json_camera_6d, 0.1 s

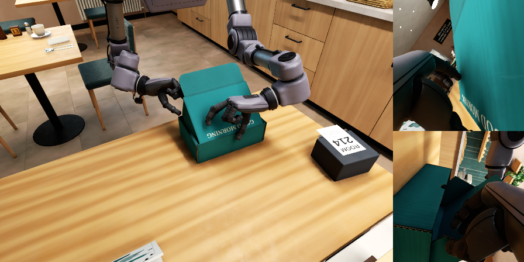R -46 -72 772, 57 76 -31, 82 -52 23, 18, tips 15 30 124, 22 63 125, 5 63 125, -11 40 65, -27 38 59. L 83 -8 708, -48 82 31, 88 44 18, 90, tips 15 5 124, 25 -100 125, 5 -99 126, -11 -40 66, -27 -38 59. Base. Camera 567, -4 -75 -66
{"right": {"position": [-0.046, -0.072, 0.772], "rotation": [-0.010, 0.390, 0.921, 0.819, -0.524, 0.232], "gripper": 0.018, "thumb": [0.015, 0.030, 0.124], "index": [0.022, 0.063, 0.125], "middle": [0.005, 0.063, 0.125], "ring": [-0.011, 0.040, 0.065], "little": [-0.027, 0.038, 0.059]}, "left": {"position": [0.083, -0.008, 0.708], "rotation": [-0.016, -0.356, 0.934, 0.879, 0.439, 0.183], "gripper": 0.090, "thumb": [0.015, 0.005, 0.124], "index": [0.025, -0.100, 0.125], "middle": [0.005, -0.099, 0.126], "ring": [-0.011, -0.040, 0.066], "little": [-0.027, -0.038, 0.059]}, "base": [0.000, 0.000, 0.000]}

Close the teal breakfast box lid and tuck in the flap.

{"right": {"position": [-0.076, -0.087, 0.774], "rotation": [-0.038, 0.310, 0.950, 0.799, -0.562, 0.215], "gripper": 0.022, "thumb": [0.015, 0.028, 0.124], "index": [0.022, 0.066, 0.125], "middle": [0.005, 0.066, 0.125], "ring": [-0.011, 0.040, 0.066], "little": [-0.027, 0.038, 0.059]}, "left": {"position": [0.084, -0.001, 0.717], "rotation": [-0.008, -0.357, 0.934, 0.878, 0.444, 0.177], "gripper": 0.090, "thumb": [0.015, 0.005, 0.124], "index": [0.025, -0.099, 0.126], "middle": [0.005, -0.099, 0.126], "ring": [-0.011, -0.040, 0.066], "little": [-0.027, -0.038, 0.058]}, "base": [0.000, 0.000, 0.000]}
